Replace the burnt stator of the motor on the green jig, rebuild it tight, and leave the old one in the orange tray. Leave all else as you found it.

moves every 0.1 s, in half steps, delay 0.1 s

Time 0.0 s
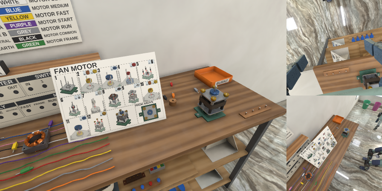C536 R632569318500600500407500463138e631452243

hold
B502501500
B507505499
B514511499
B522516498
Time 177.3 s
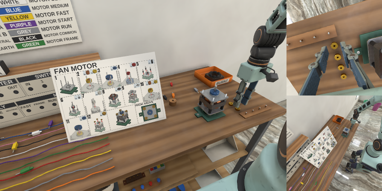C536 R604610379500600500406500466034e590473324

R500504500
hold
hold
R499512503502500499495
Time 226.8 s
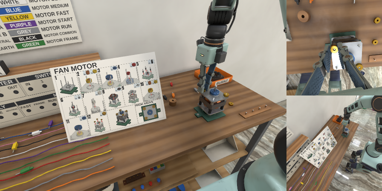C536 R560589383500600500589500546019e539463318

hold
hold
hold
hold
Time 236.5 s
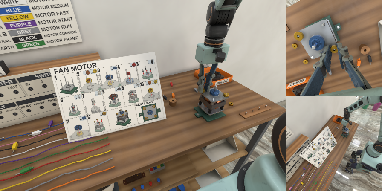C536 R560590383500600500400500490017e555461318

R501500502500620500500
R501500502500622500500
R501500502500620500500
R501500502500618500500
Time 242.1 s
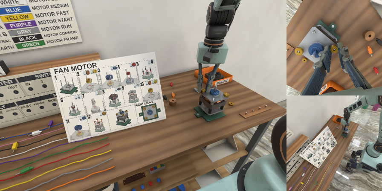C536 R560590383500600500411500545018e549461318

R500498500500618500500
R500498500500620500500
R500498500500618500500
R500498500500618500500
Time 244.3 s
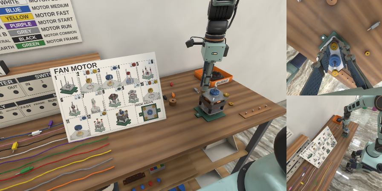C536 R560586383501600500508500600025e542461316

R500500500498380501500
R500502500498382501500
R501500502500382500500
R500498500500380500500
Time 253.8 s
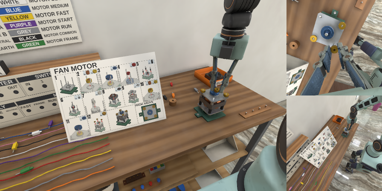C536 R566581369501600500588499453019e567455301

R497518499501484502500
hold
hold
hold
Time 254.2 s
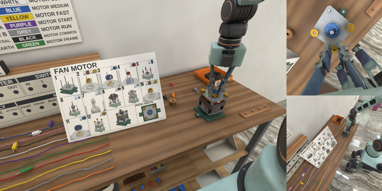C536 R565586368500600501595500470019e569456304

R503502501
R503504501
R502508499
R500512500
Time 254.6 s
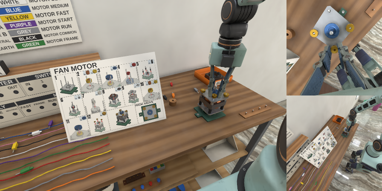C536 R566586368500600501595500469019e569456304

hold
R500504500
hold
hold
R500504500
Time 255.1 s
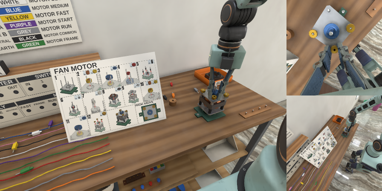C536 R566588368500600501595500469019e570456305

R500510500500508500500
R500508500500550500500
R500502500500594500500
R499502498500614500500
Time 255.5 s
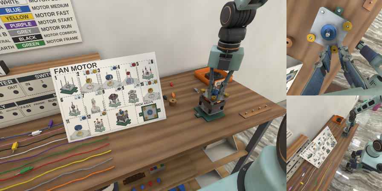C536 R566589368500600501584500446019e569456306

R499502498500620500500
R499502498500618500500
R500502500500620500500
R500502500501620502500
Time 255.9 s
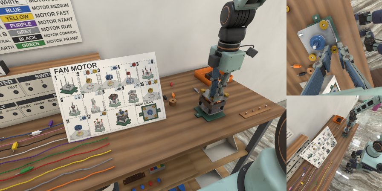C536 R566589368501600500500500400019e564456307

R500502500501620502500
R500502500500620500500
R500502500500618500500
R500502500500620500500
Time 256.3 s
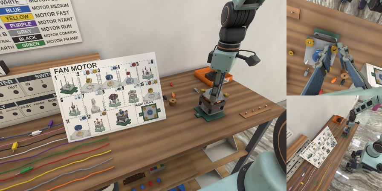C536 R566589368500600500422500437019e560456307

R500502500500622500500
R500502500500618500500
R500502500500618500500
R501502502500618500500
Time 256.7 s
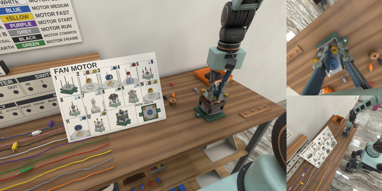C536 R566589368500600500401500511019e557456307

R501502502500620500500
R501502502502618499500
R501502502502620499500
R501502502500620500500
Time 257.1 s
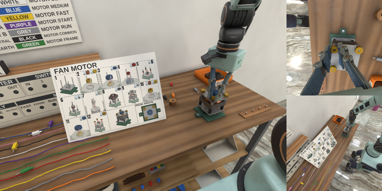C536 R565589368500600500447500585019e553456307

R503502501500618500500
R503502501500622500500
R503502501500618500500
R502502499502618499500
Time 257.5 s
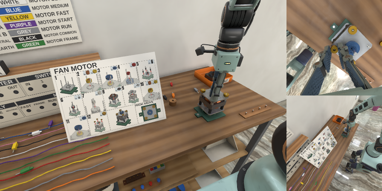C536 R565589368500600500534500594019e549457308

R502502499502618499500
R502502499500620500500
R502500499500610500500
R502500499500570500500
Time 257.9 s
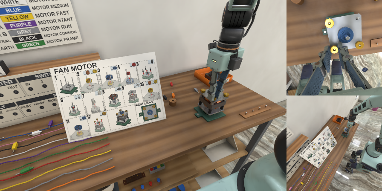C536 R566589368500600501595500532019e543458309

R502500499499524498515
R502500499499504498507
R500500500500500500500
hold
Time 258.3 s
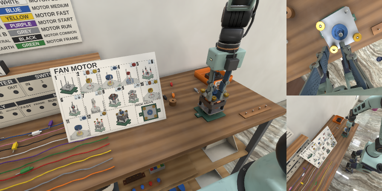C536 R566589368501600500599499512028e541458309

R498498501
R500486500
R501474497500492500500
R501480497500450500500
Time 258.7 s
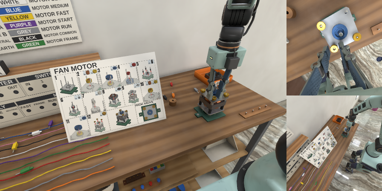C536 R566586368501600500599499515026e542457307

R500494500500406500500
R501502502500384500500
R501500502500382500500
R500500500500380500500
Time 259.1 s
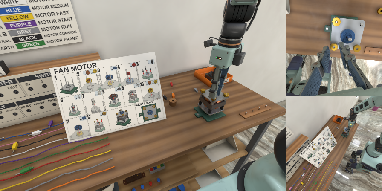C536 R566585368500600501568499573026e545456306

R500500500500380500500
R500500500499380498500
R500500500499382498500
R498500501500378500500
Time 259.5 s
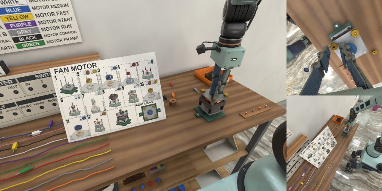C536 R566585368501600500485500599026e550455305

R500500500498382501500
R502500499498380501500
R500500500500384500500
R500500500500380500500
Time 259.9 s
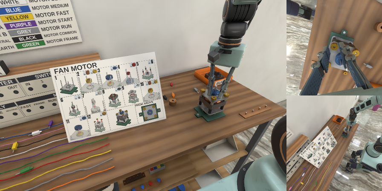C536 R566585368500600500408500539026e554455305

R499500498500380500500
R500500500500382500500
R500500500500382500500
R500500500500382500500
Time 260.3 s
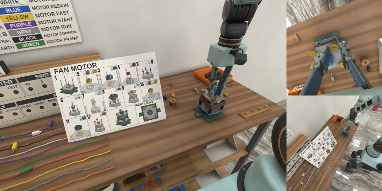C536 R566585368500600500407500463026e557455305

R500500500500382500500
R500500500500380500500
R500500500500382500500
R500500500500380500500
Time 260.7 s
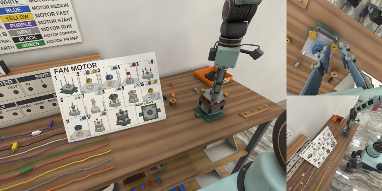C536 R566585368500600500471500404026e560455304

R500502500500380500500
R500506500500380500500
R500512500500382500500
R500516500500386500500
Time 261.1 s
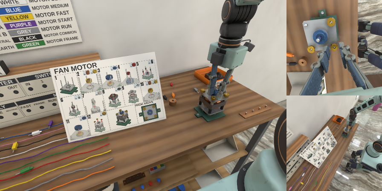C536 R566586368500600500558500418026e563455305

R500518500502400499483
R500512500502438499500
R500504500500478500500
hold
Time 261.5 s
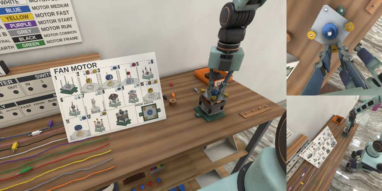C536 R566589368500600500594500465019e566456307

hold
hold
hold
hold
R500500500500550500500
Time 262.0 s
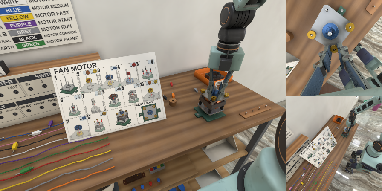C536 R566589368500600500593500464018e566456307

R500500500500600500500
R500500500500618500500
R500500500500620500500
R500500500500620500500
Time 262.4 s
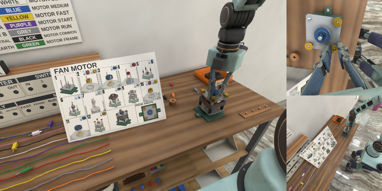C536 R566589368500600500558500419018e564456307

R500500500502618499500
R500500500502616499500
R500500500500618500500
R500500500500622500500
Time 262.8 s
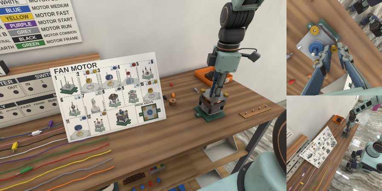C536 R566589368500600500473500404018e560456307

R500500500500618500500
R500500500500620500500
R500500500500618500500
R500500500500620500500
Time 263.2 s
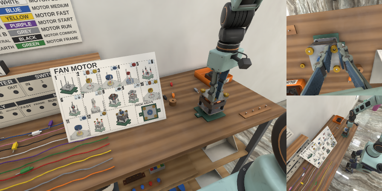C536 R566589368500600500408500462018e556456308

R500500500500620500500
R500500500502618499500
R500500500502616499500
R500500500501620502500
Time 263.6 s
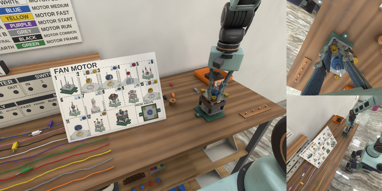C536 R566589368501600500413501548018e552456308

R500500500501620502500
R500500500500618500500
R500500500500620500500
R500500500500618500500
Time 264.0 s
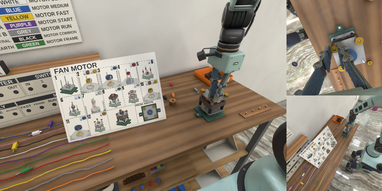C536 R566589368500600500484500599018e548457309

R500500500500618500500
R500500500500618500500
R500500500500618500500
R500500500500614500500e460510505
